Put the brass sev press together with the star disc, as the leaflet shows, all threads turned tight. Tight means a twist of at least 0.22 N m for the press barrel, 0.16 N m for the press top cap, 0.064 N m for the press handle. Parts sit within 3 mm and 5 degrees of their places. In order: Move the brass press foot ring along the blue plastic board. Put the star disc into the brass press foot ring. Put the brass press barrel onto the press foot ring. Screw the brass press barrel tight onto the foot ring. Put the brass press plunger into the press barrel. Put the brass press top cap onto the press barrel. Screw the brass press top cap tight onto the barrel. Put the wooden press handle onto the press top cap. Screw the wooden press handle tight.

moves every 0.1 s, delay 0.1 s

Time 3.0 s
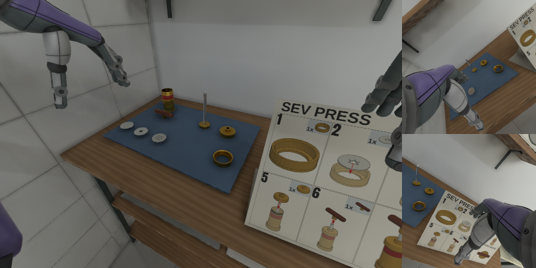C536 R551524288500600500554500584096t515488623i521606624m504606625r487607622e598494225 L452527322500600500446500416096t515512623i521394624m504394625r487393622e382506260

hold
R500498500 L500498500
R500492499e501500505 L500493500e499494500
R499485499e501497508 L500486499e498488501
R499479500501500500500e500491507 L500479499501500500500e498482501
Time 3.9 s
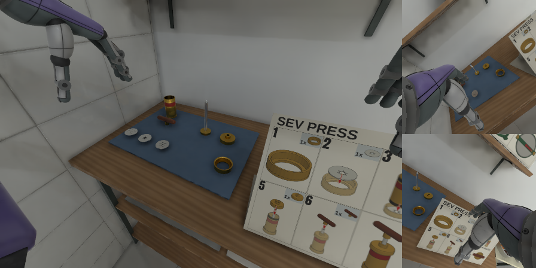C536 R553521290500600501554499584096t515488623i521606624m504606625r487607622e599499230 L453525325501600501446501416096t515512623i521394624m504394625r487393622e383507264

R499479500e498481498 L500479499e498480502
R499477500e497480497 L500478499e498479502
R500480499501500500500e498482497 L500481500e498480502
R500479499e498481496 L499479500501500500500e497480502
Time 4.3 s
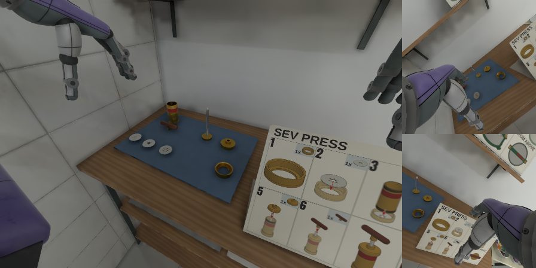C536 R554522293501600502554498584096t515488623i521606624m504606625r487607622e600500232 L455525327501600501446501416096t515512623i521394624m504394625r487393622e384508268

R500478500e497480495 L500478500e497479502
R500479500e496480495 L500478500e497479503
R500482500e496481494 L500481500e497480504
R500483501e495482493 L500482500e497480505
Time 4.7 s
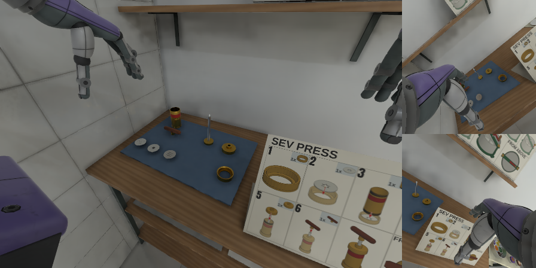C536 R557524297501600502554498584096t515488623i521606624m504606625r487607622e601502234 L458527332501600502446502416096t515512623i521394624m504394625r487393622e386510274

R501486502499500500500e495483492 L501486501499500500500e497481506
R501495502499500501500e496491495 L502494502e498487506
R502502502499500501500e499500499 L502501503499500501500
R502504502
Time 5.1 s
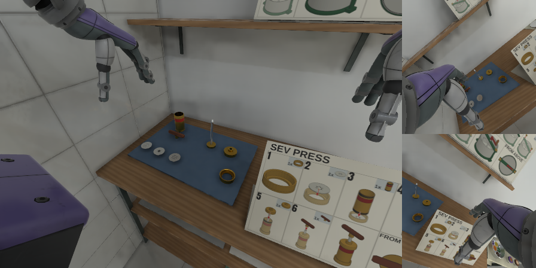C536 R561529303500600500554500584096t515488623i521606624m504606625r487607622e603506237 L461532337500600500446500416096t515512623i521394624m504394625r487393622e388512281

hold
hold
R499498499500500500500
R499499499
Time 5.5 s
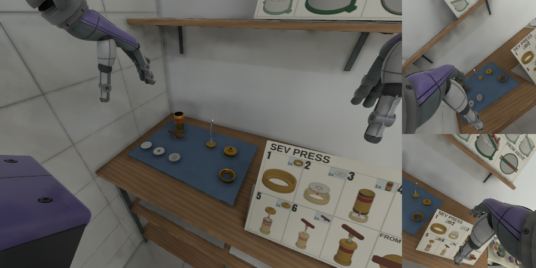C536 R561528302500600500554500584096t515488623i521606624m504606625r487607622e603506237 L461531337500600500446500416096t515512623i521394624m504394625r487393622e388512281

R498500500500500501500
R495501499500500504500
R491504498499501508500e502502498
R488506498499501512500e503503497
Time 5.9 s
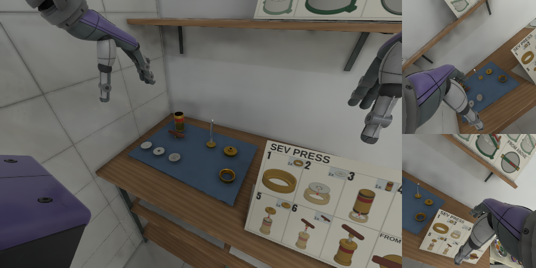C536 R558529302494600500554504584096t515488623i521606624m504606625r487607622e603507237 L461531337500600500446500416096t515512623i521394624m504394625r487393622e388512281

R483507497498502517500e504505496 L500500500
R479508495497503521500e505506495
R474505493497504525500e506508494
R471505491495506529500e507511494
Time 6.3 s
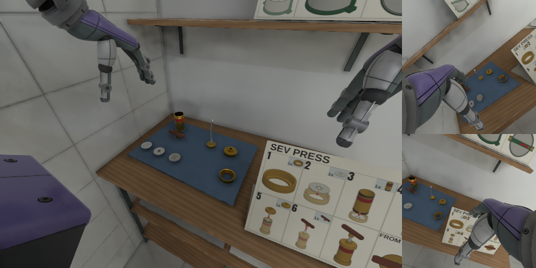C536 R548533300465594497554523581096t515488623i521606624m504606625r487607622e605510235 L461532337500600500446500416096t515512623i521394624m504394625r487393622e388512281

R468499490493508533500e508511492
R466494489490510537500e508511491
R465489487486512541500e508513490
R466480486482515544500e509515489
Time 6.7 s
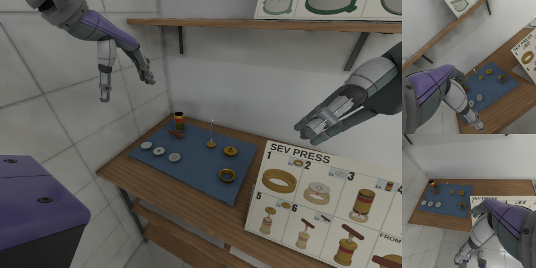C536 R532529295422562494542560568096t515488623i521606624m504606625r487607622e609515232 L461531337500600500446500416096t515512623i521394624m504394625r487393622e388512281

R471472488479516546500e509515488
R477465491474518548500e509516487
R485456494469519550500e509517485
R494452498464519552500e508516484
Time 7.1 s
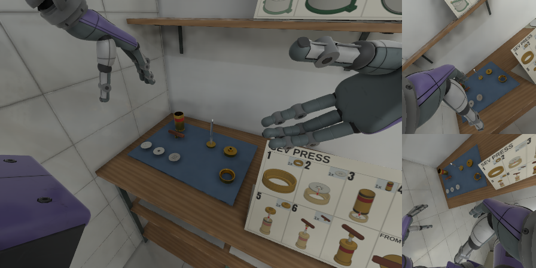C536 R522515292400507504508592538096t515488623i521606624m504606625r487607622e611519228 L461531337500600500446500416096t515512623i521394624m504394625r487393622e388512281

R506451504459518555500e508517483
R518453511456517554500e507517483
R528459516453515554500e506516483
R531470518450510552500e505514484
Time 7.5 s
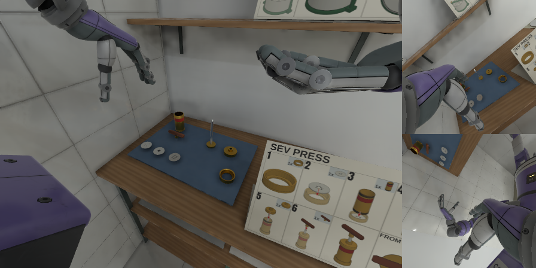C536 R528491297433447551431571483096t515488623i521606624m504606625r487607622e615527219 L461531337500600500446500416096t515512623i521394624m504394625r487393622e388512281

R528483519449505550500e504513488
R527488523449505551500e502507491
R529490528453508548500
R531492529456510546500
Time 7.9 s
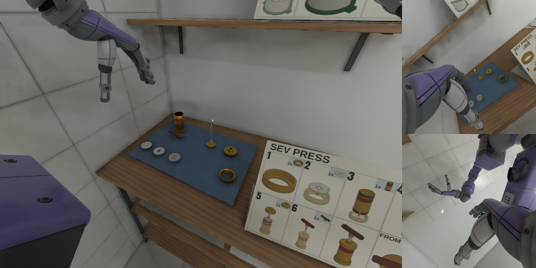C536 R542486308474466591406488469096t515488623i521606624m504606625r487607622e616530215 L461531337500600500446500416096t515512623i521394624m504394625r487393622e388512281

R532499528458511543500
R530509523459511541500
R527518518461512539500
R523526512461512538500
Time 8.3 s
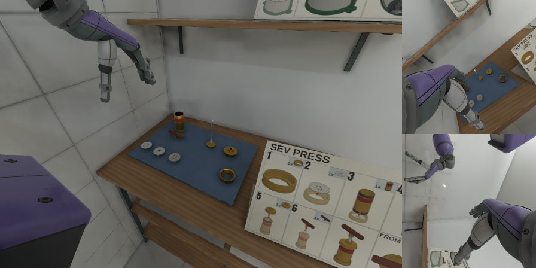C536 R556491319496517598432428510096t515488623i521606624m504606625r487607622e616527214 L461531337500600500446500416096t515512623i521394624m504394625r487393622e388512281

R519532506462512536500
R516536500463513534500
R512538494464514530500
R509538488466514527500
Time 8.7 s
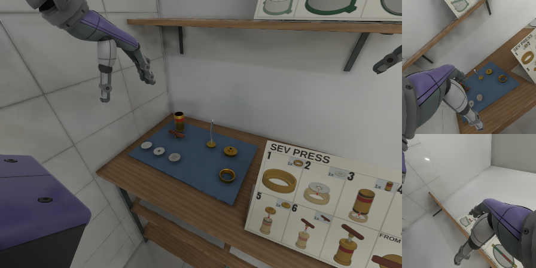C536 R562505319493559580473421555096t515488623i521606624m504606625r487607622e616526214 L461531337500600500446500416096t515512623i521394624m504394625r487393622e388512281

R506536484469513524500
R504534481471513521500
R502532478472513517500
R501528477474513514500
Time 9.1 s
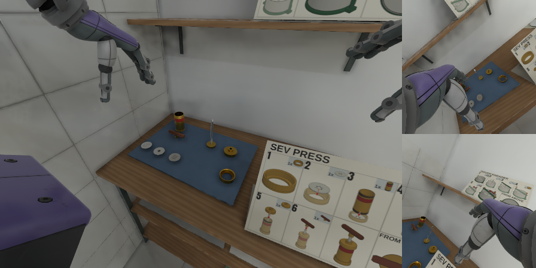C536 R564521311480584550509451586096t515488623i521606624m504606625r487607622e616524213 L461531337500600500446500416096t515512623i521394624m504394625r487393622e388512281

R501524476477512512500e500498501
R501521477480510509500e500500501
R501517480483508507500
R500512482486507505500
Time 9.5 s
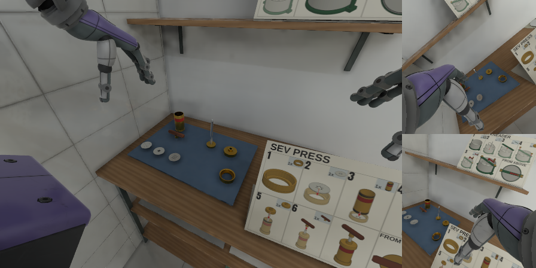C536 R564532299471593524531486594096t515488623i521606624m504606625r487607622e616523213 L461531337500600500446500416096t515512623i521394624m504394625r487393622e388512281

R500510485488506504500
R500507489492504502500
R500504493495503501500
hold
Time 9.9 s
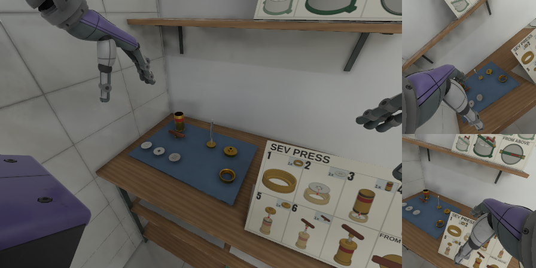C536 R564535294469594514538499592096t515488623i521606624m504606625r487607622e616522212 L461531337500600500446500416096t515512623i521394624m504394625r487393622e388512281

R500500500499500500500
hold
hold
R500500500
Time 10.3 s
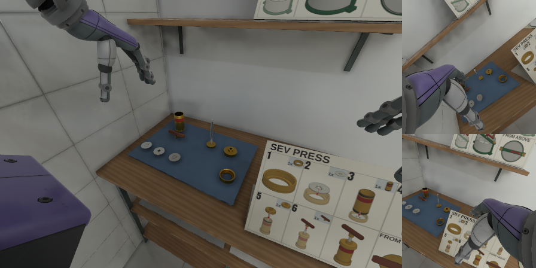C536 R564535294469594513538500592096t515488623i521606624m504606625r487607622e616522213 L461531337500600500446500416096t515512623i521394624m504394625r487393622e388512281

hold
Li501500500r500511501
Li502500500m501500500r500542494
Li502500500m502500500r502563467
Lr503550448
Lr502523456
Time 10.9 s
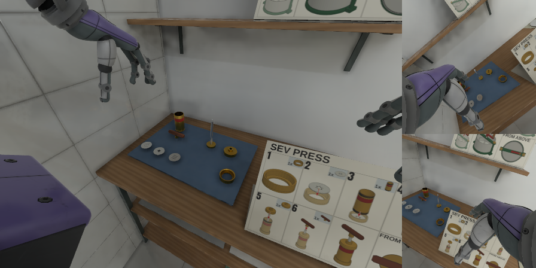C536 R564535294469594513538500592096t515488623i521606624m504606625r487607622e616522213 L461531337500600500446500416096t515512623i523395624m505394625r488450602e388512281

Lr501504479
Lr500500492
Lr500499496
Rm500498500
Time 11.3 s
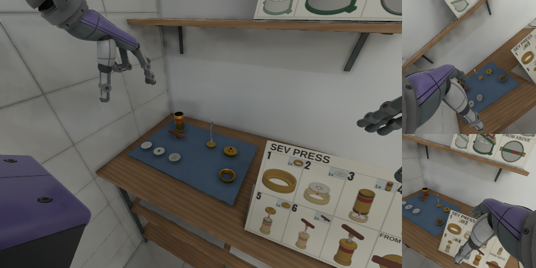C536 R564536294469594513538500592096t515488623i521606624m504606625r487607622e616522213 L461531337500600500446500416096t515512623i523394624m506394625r490460568e388512281

Ri498500500m500481499r500489501
Ri496500500m500456485r500458494
Ri495500500m502445462r502437467
Rm502459457r503450448
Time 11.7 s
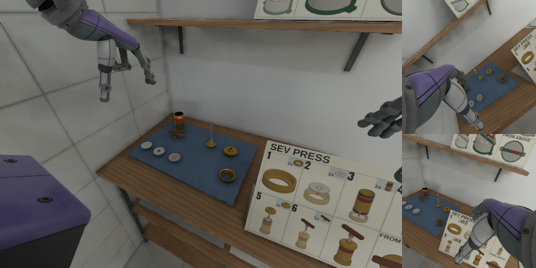C536 R564536294469594513538500592091t515488623i519606624m504583622r487590622e616522213 L461531337500600500446500416096t515512623i523394624m506394625r490460566e388512281

Ri498500500m502483469r502478458
Rr501496480
Rm500499494r500499493
Rm500500496r500500495 Li500502501
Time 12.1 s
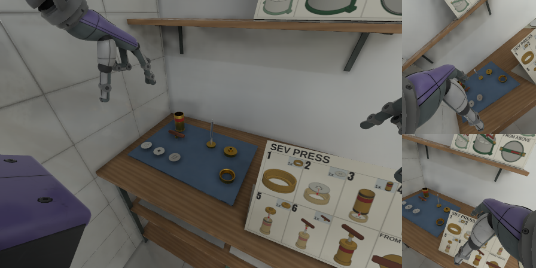C536 R564535294469594513538500592072t515488623i515605624m506544578r490539571e616522213 L461531337500600500446500416096t515512623i523394624m506394625r490460566e388512281

Rr500501496 L504505500500501500500t500495501i500507501m500505500
L511513501500502500500
L519523502500504500500t500496501m500505500
L525530504500507500500t500496501m500501500
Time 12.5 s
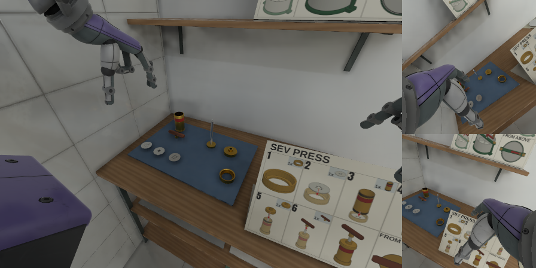C536 R564535294469594513538500592072t515488623i515606624m506544575r490540566e616522213 L464535337500600500445500417093t515508624i523401625m506398625r490460566e389513284

L532537504500510500500t500492502i500502501m500503501r500500499
L536541505500512500500t500498500i501500500m500502500r500500499
L538544505500513500500t500498500i500502500
L537545505500514500500t500494501i500504501m500504500r500500498e527567541
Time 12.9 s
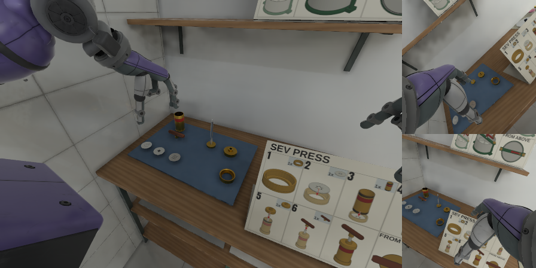C536 R564536294469594513538500592072t515488623i515606624m506544575r490540566e616522213 L478551339500600500433500426086t515503625i524402626m506401626r490460566e395529299

L538545505500514499500t500502500i500499500m501500500r500500501
L539543504501514500500t500503499r500500501
L536541503501512500500
L531536503500509500500
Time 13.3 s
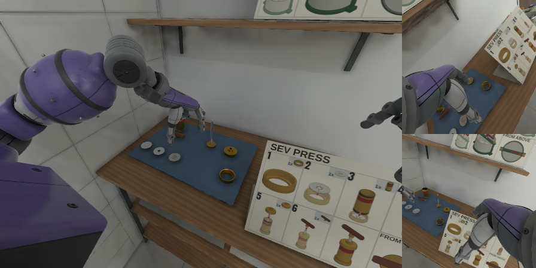C536 R564535294469594513538500592072t515488623i515606624m506544575r490540566e616522213 L494570341500600500419500441086t515503625i524402626m507402626r490460566e408551310

L524529503500506500500
L518521502500504500500
L511513501
L505506500500501499500
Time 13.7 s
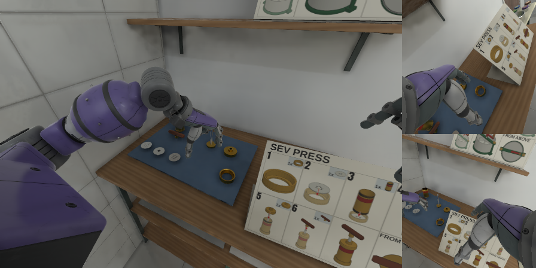C536 R564535294469594513538500592072t515488623i515606624m506544575r490540566e616522213 L503581342500600500414499448088t515504624i524402626m507401625r490460566e415559312

hold
hold
hold
B502502499
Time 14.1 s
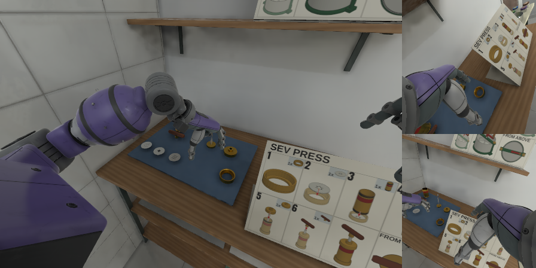C536 R564535294469594513538500592072t515488623i515606624m506544575r490540566e616522213 L504582342500600500414500449088t515504624i524402626m507401625r490460566e415559312

B508508495
B515516489
B523523485
R499501504 B529529481
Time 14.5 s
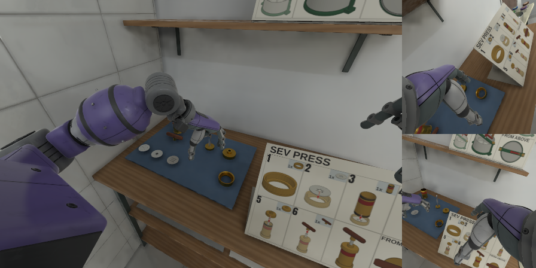C536 R564535294469594513538500592072t515488623i515606624m506544575r490540566e616522213 L504581342500600500414500449088t515504624i524402626m507401625r490460566e414559311

B532532479
B532532478
B531531479
B528528481
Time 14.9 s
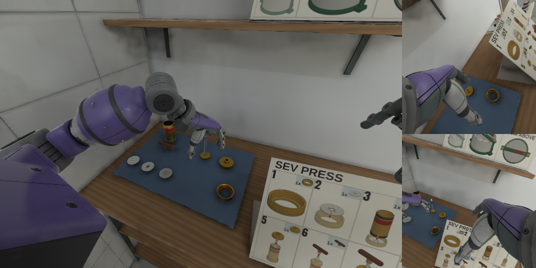C536 R564536293469594513538500592072t515488623i515606624m506544575r490540566e616522213 L504582342500600500414500449088t515504624i524402626m507401625r490460566e415559312

B523522485
B516516490
B509509494
hold
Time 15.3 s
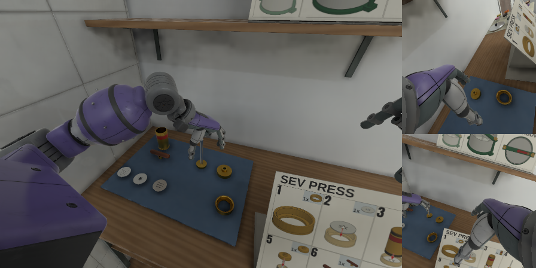C536 R564536293469594513538500592072t515488623i515606624m506544575r490540566e616522212 L504582342500600499414500449088t515504624i524402626m507401625r490460566e415559311

hold
hold
hold
hold
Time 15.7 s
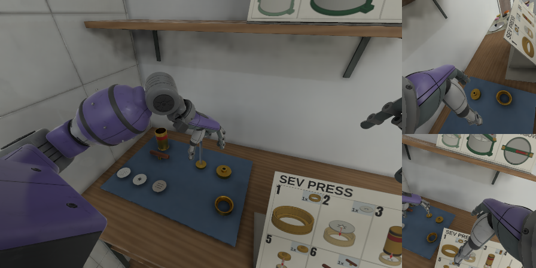C536 R564535294469594513538500592072t515488623i515606624m506544575r490540566e616522213 L504582342500600500414500449088t515504624i524402626m507401625r490460566e415559312

L503510498t500499500i500499500
L508520493i500501500m500501500
L512532490500501500500
L515541488500502500500
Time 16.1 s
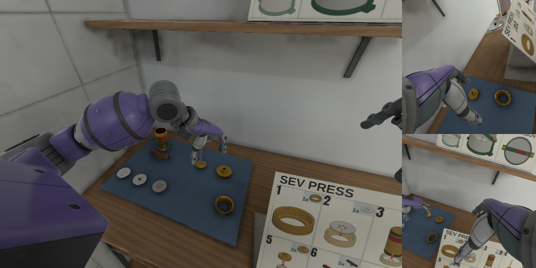C536 R564536294469594513538500592072t515488623i515606624m506544575r490540566e616522213 L507589340500600500414500449086t515504624i524403626m507402625r490460566e416563311

L517548487500503500500
L519552485500503500500
L519552485500502500500
L517548485500502500500
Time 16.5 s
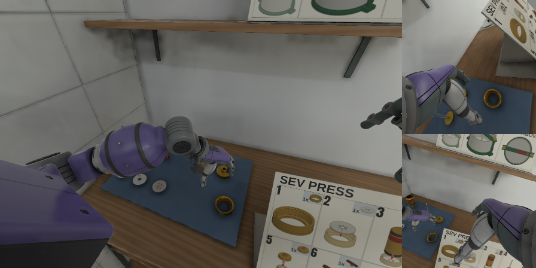C536 R564536293469594513538500592072t515488623i515606624m506544575r490540566e616522213 L514611334500600499412500452086t515503624i524403626m507402625r490460566e421574307

L514540488
L511529491501501500500
L507519494
L504512497
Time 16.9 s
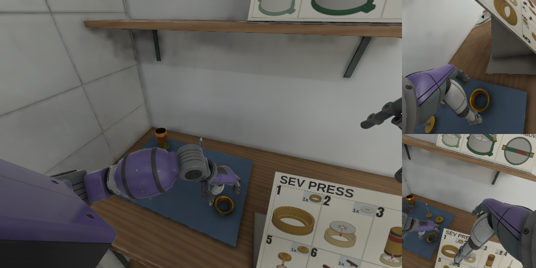C536 R564535293469594513538500592072t515488623i515606624m506544575r490540566e616522213 L519624329500600500411500454086t515503624i524403626m507402625r490460566e424582304

L502506499
L501503499
hold
hold
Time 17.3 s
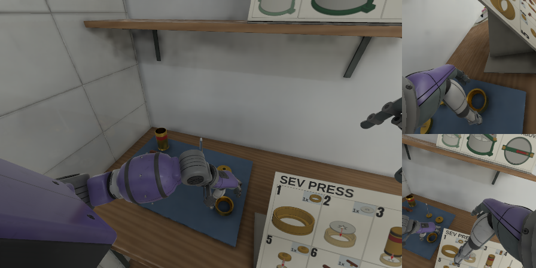C536 R564536293469594513538500592072t515488623i515606624m506544575r490540566e616522213 L520626329500600500411500454086t515503624i524403626m507402625r490460566e425583303

L501500500
hold
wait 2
L499501500t500495500i500504500m500505500
L499504500
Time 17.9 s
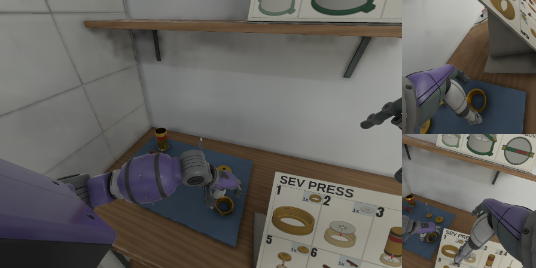C536 R564536293469594513538500592072t515488623i515606624m506544575r490540566e616522213 L520626329500600500411500454083t515502624i524404626m507403625r490460566e425583303

L500506500i500504500
L500506500t500494501m500502500
L500506500t499500500
L500506500t500501500
